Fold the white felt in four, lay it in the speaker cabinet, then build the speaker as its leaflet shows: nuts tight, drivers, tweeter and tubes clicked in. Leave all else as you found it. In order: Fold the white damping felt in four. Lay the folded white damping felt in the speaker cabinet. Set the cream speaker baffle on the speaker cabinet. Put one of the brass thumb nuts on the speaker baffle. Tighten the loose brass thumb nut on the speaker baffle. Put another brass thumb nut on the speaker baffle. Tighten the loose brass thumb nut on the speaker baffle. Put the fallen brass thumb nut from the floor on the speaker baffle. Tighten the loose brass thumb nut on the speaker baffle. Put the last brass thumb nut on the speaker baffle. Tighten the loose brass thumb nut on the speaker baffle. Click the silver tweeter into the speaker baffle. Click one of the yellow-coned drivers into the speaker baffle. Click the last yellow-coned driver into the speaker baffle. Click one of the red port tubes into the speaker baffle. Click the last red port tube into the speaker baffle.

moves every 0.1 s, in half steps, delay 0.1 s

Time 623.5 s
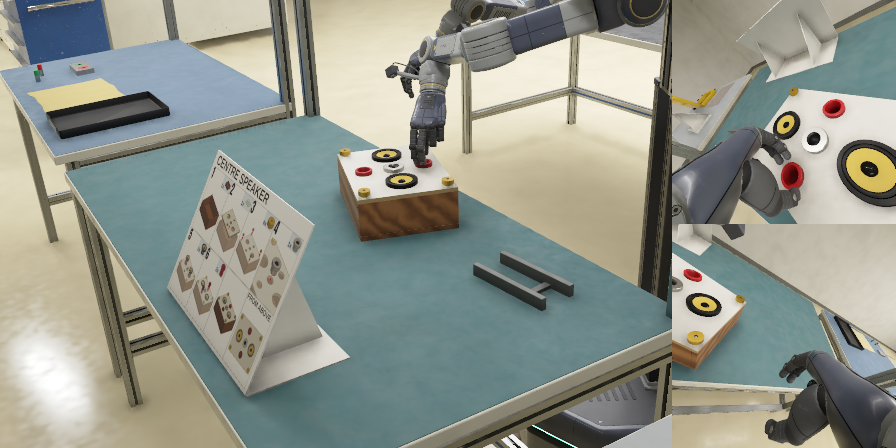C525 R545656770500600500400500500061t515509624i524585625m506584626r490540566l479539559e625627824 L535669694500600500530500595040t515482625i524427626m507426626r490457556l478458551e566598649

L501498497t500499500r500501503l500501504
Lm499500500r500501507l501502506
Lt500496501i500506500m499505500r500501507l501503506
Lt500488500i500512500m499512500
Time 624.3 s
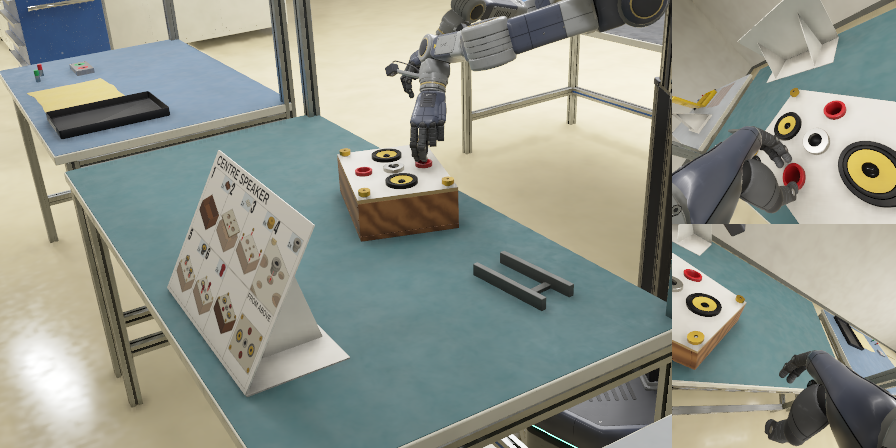C525 R545656770500600500400500500061t515509624i524585625m506584626r490540566l479539559e626627824 L535669694500600500530500595027t515474624i523432625m506432625r490460566l478461559e566598649

Lt500499501i500503500m500503501r500500501l501500501
Lt500494499i499504499m500503499r500500499l501500500
Lt500499500i500501500m500501500r500500499
Lt500495499i500503500m500503499
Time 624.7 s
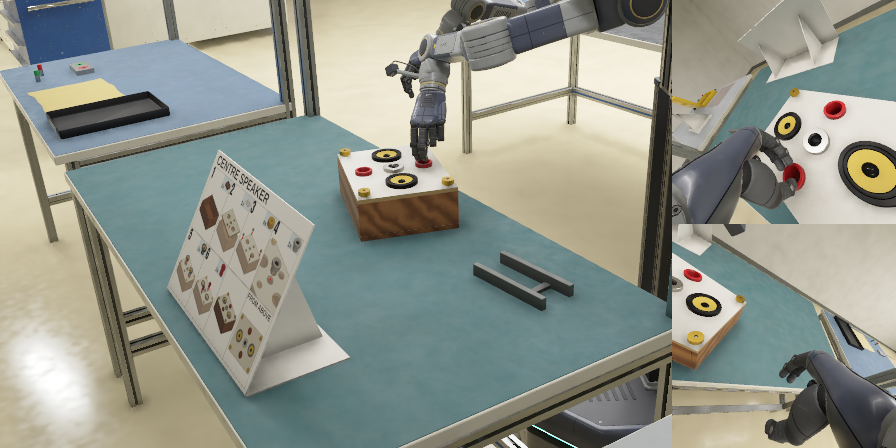C525 R545656770500600500400500500061t515509624i524585625m506584626r490540566l479539559e626627824 L535669694500600500530500595014t515468624i523439625m506438625r490460566l479461559e566598649

Lt500502501i501498501m500499501
hold
Li500498500
hold
L502500499
L502506499
L504512499
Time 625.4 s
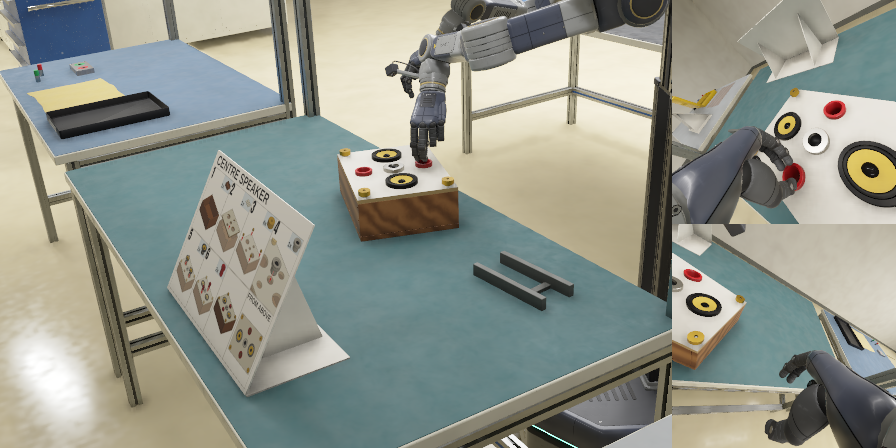C525 R545656770500600500400500500061t515509624i524585625m506584626r490540566l479539559e626627824 L535669694500600500530500595016t515469625i524437625m506437626r490460566l479461559e566598649

L504516499
L501518497
L501524497
L502530499
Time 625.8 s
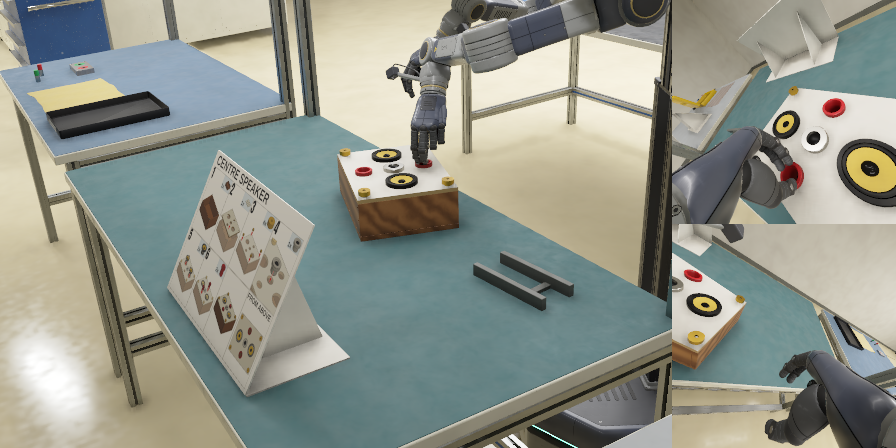C525 R545655770500600500400500500061t515509624i524585625m506584626r490540566l479539559e626627824 L535671694499600500530501595016t515469625i523437625m506437625r490460566l479460559e566599649

L501530497t500501500
hold
Lt500502500m501500500
R497500497
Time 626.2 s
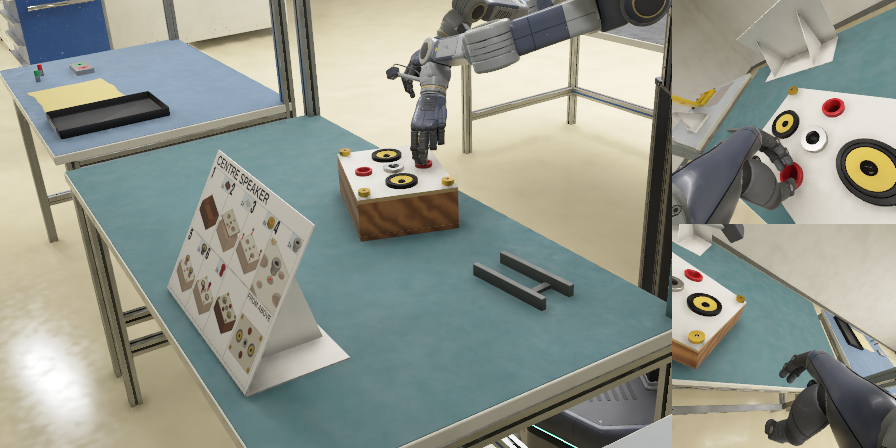C525 R545656770500600500400500500061t515509624i524585625m506584626r490540566l479539559e625627824 L535671694499600500530500595016t515469624i523438625m506437625r490460566l479460559e566600649

Lt500507501i501494501m501494501
L504520499t501516501i501484501m501484501
L504510499t501518501i501481501m500482501
L503500497t501521501i501480501m500482501e498492501
L502492493t500505500i501481501m500487501
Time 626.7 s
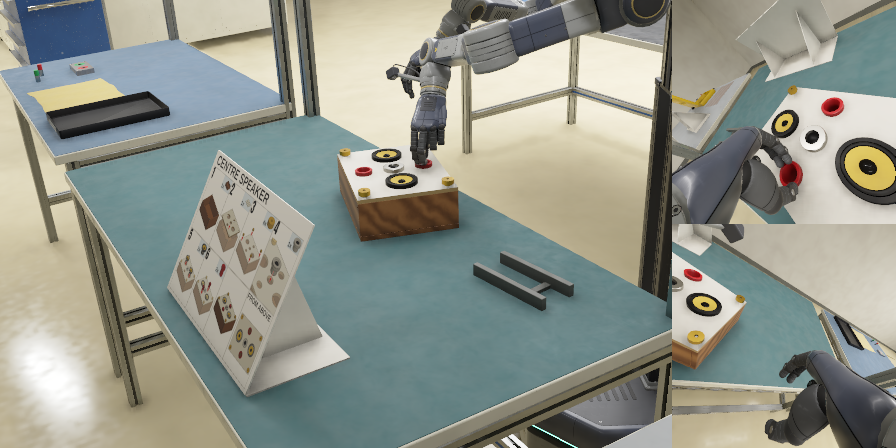C525 R545656770500600500400500500061t515509624i524585625m506584626r490540566l479539559e625627824 L535671694499600500531500595034t515480624i523433624m507429624r490460566l479460559e566600650

L503486497t500497500i500499500m499500500
Li500506500m500506500
hold
L502500499m500504500
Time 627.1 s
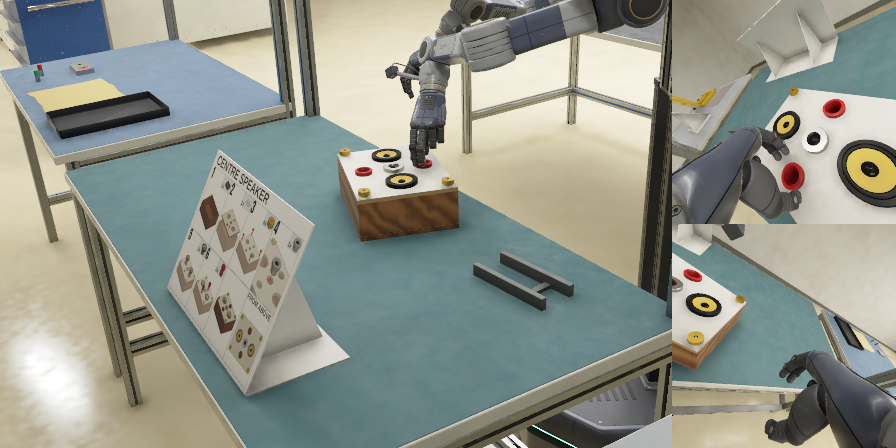C525 R545656770500600500400500500061t515509624i524585625m506584626r490540566l479539559e625627824 L535670694500600500530500595048t515484624i524420626m506420625r490460566l479461559e566598649

L499506498
L501514497
L503516497
L504514499
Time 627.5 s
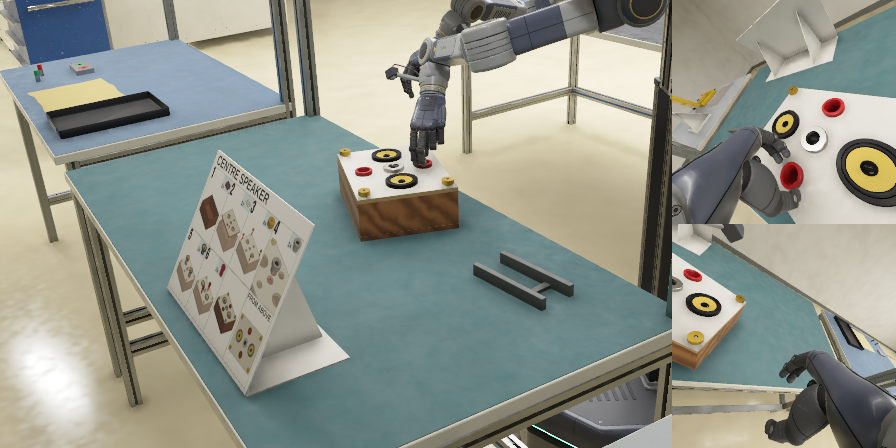C525 R545656770500600500400500500061t515509624i524585625m506584626r490540566l479539559e625627824 L535671694500600500530500595044t515483624i524424626m506424625r490460566l479461559e566599649

L502508499
hold
hold
L501502497
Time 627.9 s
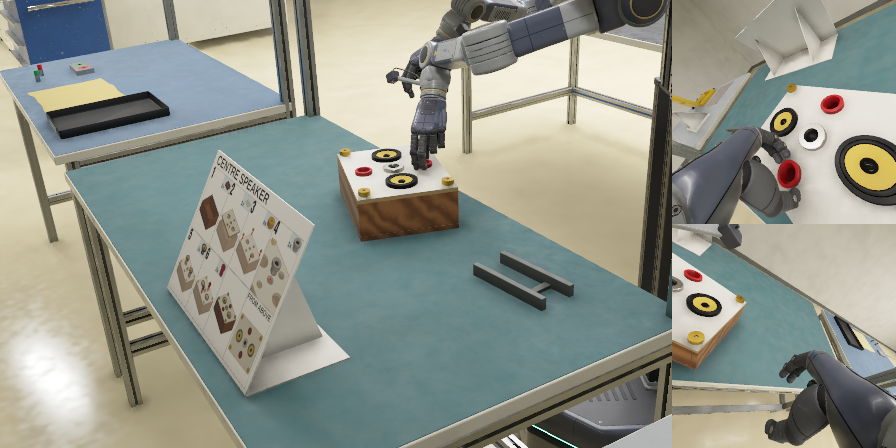C525 R545656770500600500400500500061t515509624i524585625m506584626r490540566l479539559e625627824 L535673694500600500530500595043t515482624i524424626m506424625r490460566l479461559e566600650

Lt500497500i499505500m500504500
Lt500496500m500505500
Li500506500m500505500
Lt500495500i500503500m500505500
Lt500495500i500500499m500500499
Lt500495500i500499500
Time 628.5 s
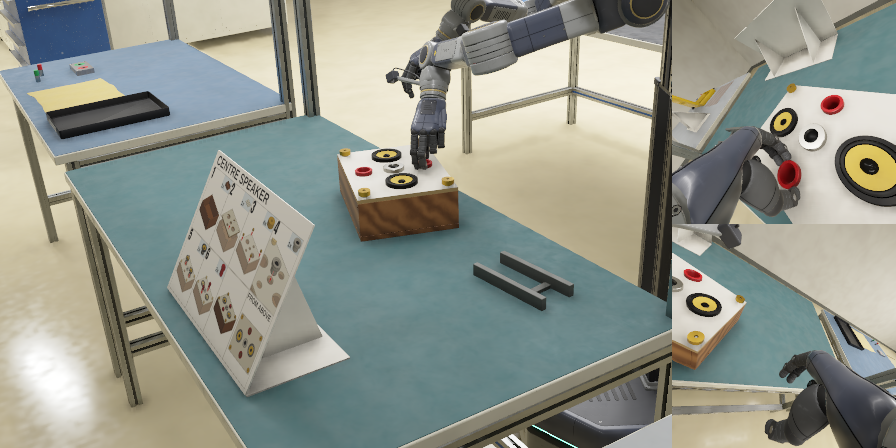C525 R545656770500600500400500500061t515509624i524585625m506584626r490540566l479539559e625627824 L535673694500600500530500595037t515480625i524428626m506429626r490460566l479461559e566600650

Lt500494500m500499500
Lt500494499
Lt500493500m500500501
Lt500498500i500502500m500501500
Lt500493499i500504499m500503499
Lt501488497i499507499m500506498r500500497l500500497
Lt501483496i499508499m500508498
Li499507499m500507498r500500497
Li499508498m500507498r500500497l501500498
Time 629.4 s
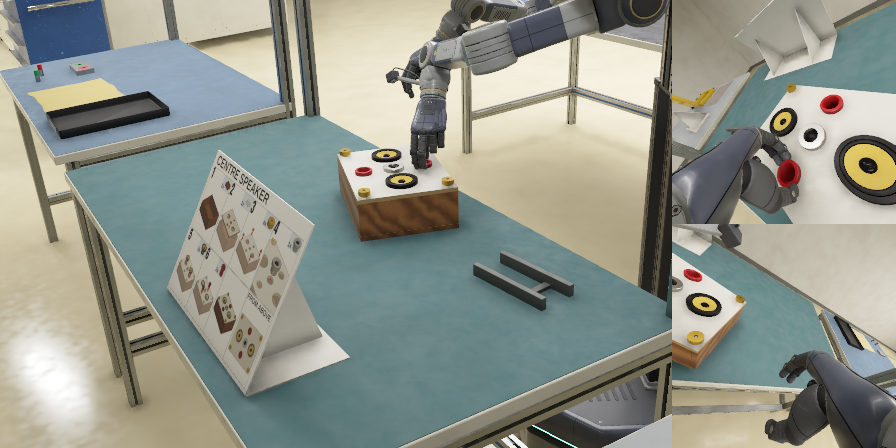C525 R545656770500600500400500500061t515509624i524585625m506584626r490540566l479539559e625627824 L535673694500600500531500595033t515477625i524429626m506428625r490460564l479460557e566600650

Ll501499498
Lr500500497l501499498
L501498497r500500497l500500498
L501492497
L501488497500500500500t502484496r500499497l500500498
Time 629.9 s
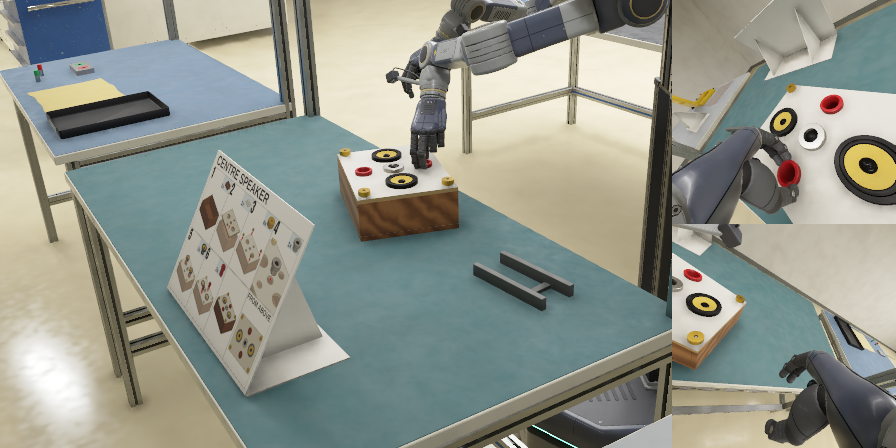C525 R545656770500600500400500500061t515509624i524585625m506584626r490540566l479539559e625627824 L535673694500600500530500595033t515477625i524429625m506428625r490460559l479460554e566600650

L503484497
hold
Lt501490498r500499499l500499499
L502500499t500496499i500502500m500503500r500498499
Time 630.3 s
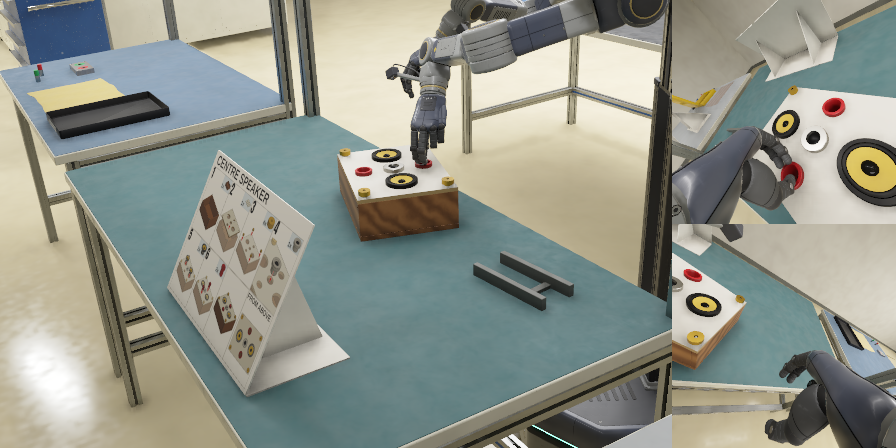C525 R545656770500600500400500500061t515509624i524585625m506584626r490540566l479539559e625627824 L535671694500600500530500595013t517463621i523436624m506434623r490459557l479460552e566599649

Lt500497500i500502500m500503500l500499499
Lt499506503i501500502m500501502r500501510l500502508
Lt499505503i501500502m500502502
Lt499503502i501501501m500502501
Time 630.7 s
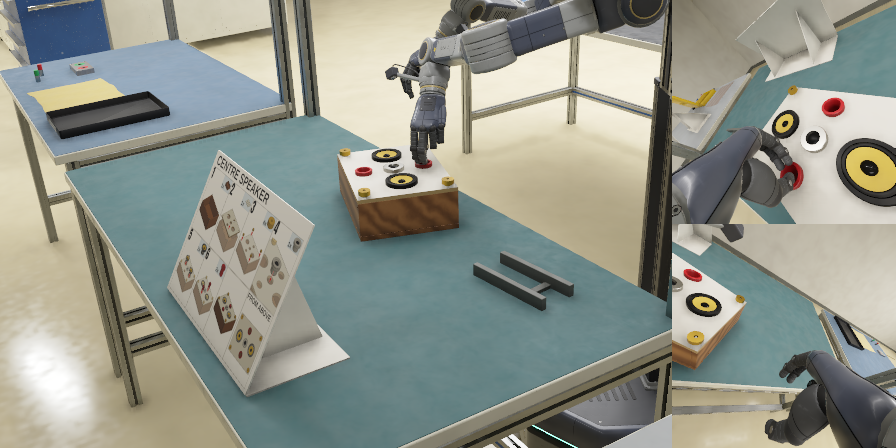C525 R545656770500600500400500500061t515509624i524585625m506584626r490540566l479539559e625627824 L535671694500600500530500595012t516463623i523437625m506436624r491459561l478460555e566599649

Lt499498501i500504500m500504500
Lt500497500i500506500m500505500
Lt500496500
Lt500509500i500494500m500494500
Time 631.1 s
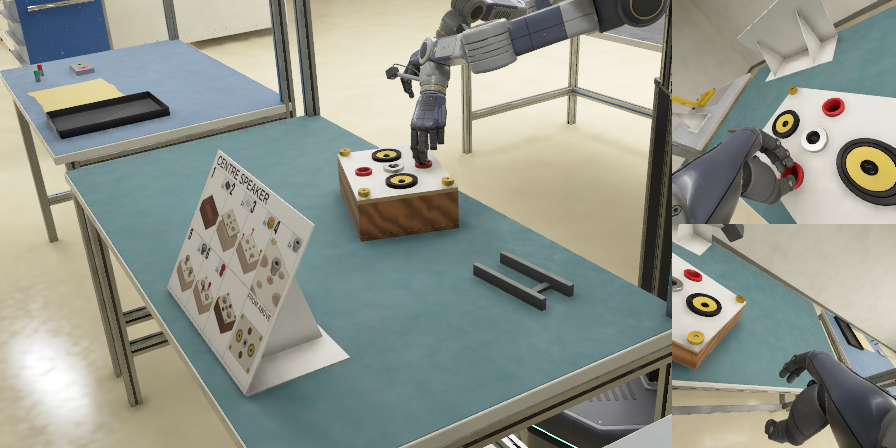C525 R545656770500600500400500500061t515509624i524585625m506584626r490540566l479539559e625627824 L535670694500600500531500595008t515464624i524441626m506441625r490460566l478461559e566599649

L501500497t500520500i500486500m500484500
L501494497500498500500t500533499i501472499m500477500
L503476497t500531498i499472498m500481500
L504456494500504500500t500513499i499484499
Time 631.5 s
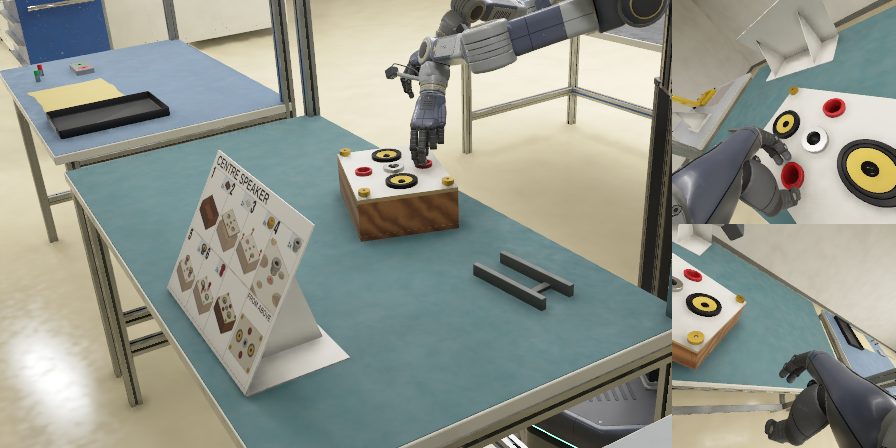C525 R545656770500600500400500500061t515509624i524585625m506584626r490540566l479539559e625627824 L535670694500600500530500595049t515487624i524422625m506423625r490460566l478461559e566599649

L506444487500516500500t500499500i499498500e498462473
L509438478500528500500e500436460
L515438460500534500500t500496501e508428441
Re497498499 L518442446500534500500e519438426
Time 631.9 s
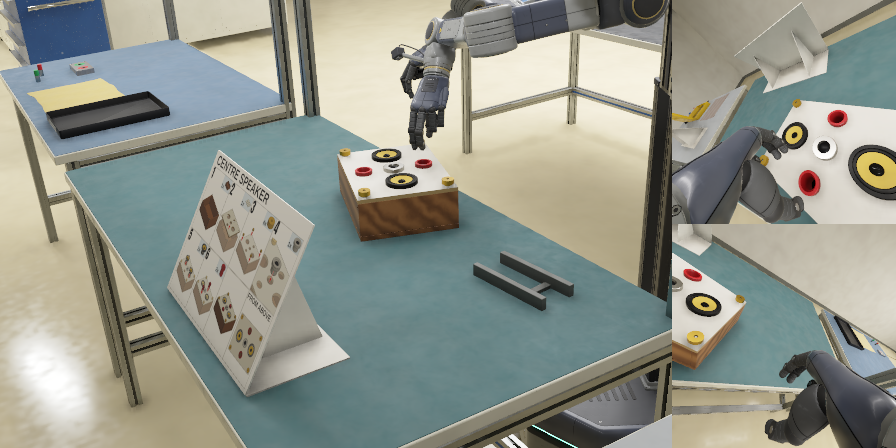C525 R545656770500600500400500500061t515509624i524585625m506584626r490540566l479539559e625627824 L536657690500600500544500590061t515492624i523415625m506416625r490460566l478461559e566590643

L521450437500534500500e530448416
L523456431500536500500e541454412
L524460429500536500500e553456409
L524464429500534500500e564460409
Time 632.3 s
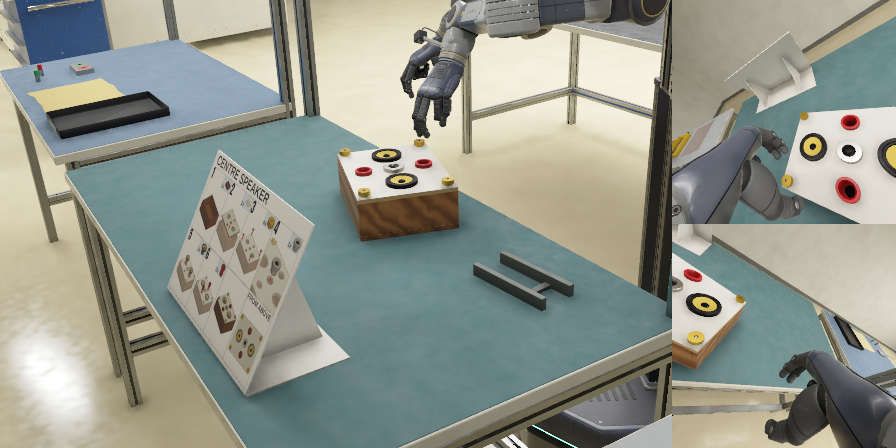C525 R545656770500600500400500500061t515509624i524585625m506584626r490540566l479539559e626626824 L540647676500600500566500575060t515491625i523415625m506416625r490460566l478461559e572578625

L524466427500534500500
L526468426499536498500e591480408
L527470425500536500500e607486410
L526470426500534500500e616496418
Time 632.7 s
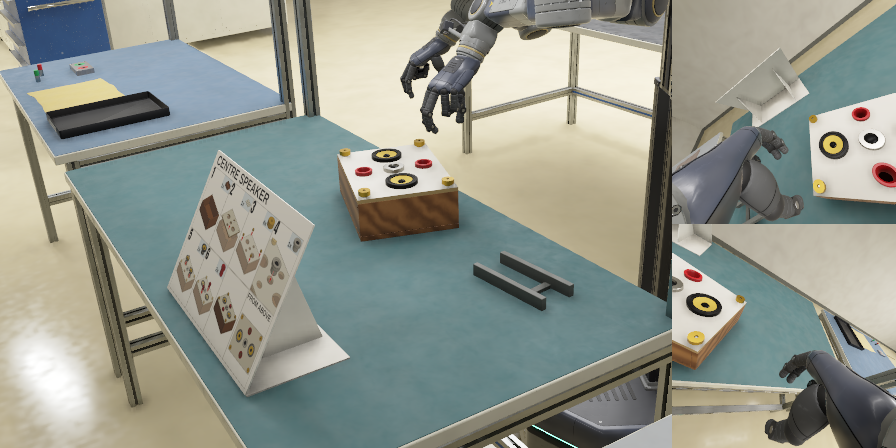C525 R545656770500600500400500500061t515509624i524585625m506584626r490540566l479539559e625627824 L545640660500600500584500555060t515491625i523415625m506416625r490460566l478461559e589571605

L526470426500534500500
L526472426500536500500
L526472426500536500500
L526472426500532500500e637488478
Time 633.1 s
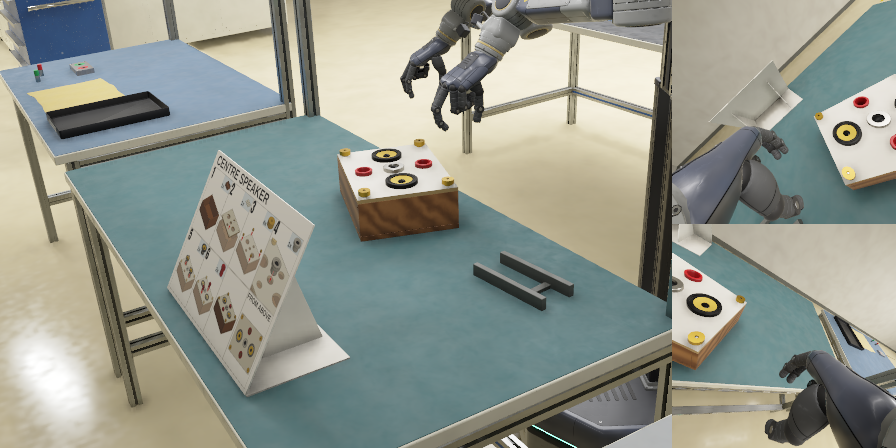C525 R545656770500600500400500500061t515509624i524585625m506584626r490540566l479539559e625627824 L551634644500600500595500531060t515491625i523415625m506416625r490460566l478461559e617569589

L526470426500526500500e622486495
L523468431500520500500
L519474448
L513482465
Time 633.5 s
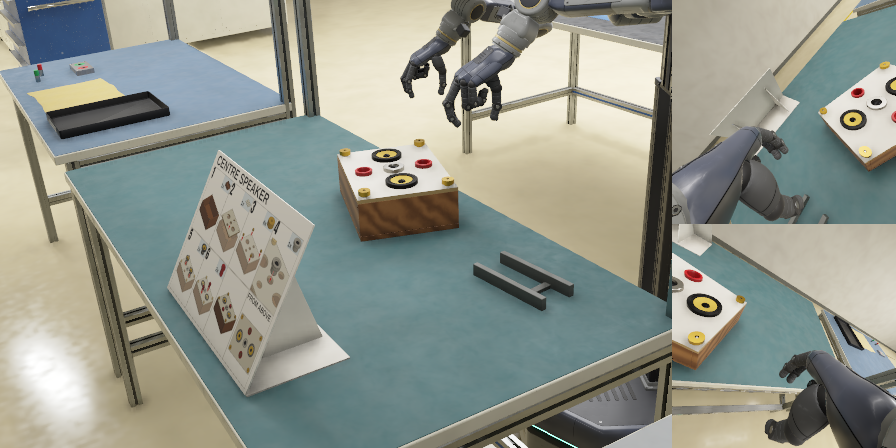C525 R545656770500600500400500500061t515509624i524585625m506584626r490540566l479539559e625627824 L555627629500600501599500514060t515491625i523415625m506416625r490460566l478461559e644567587

L507492485
hold
hold
hold
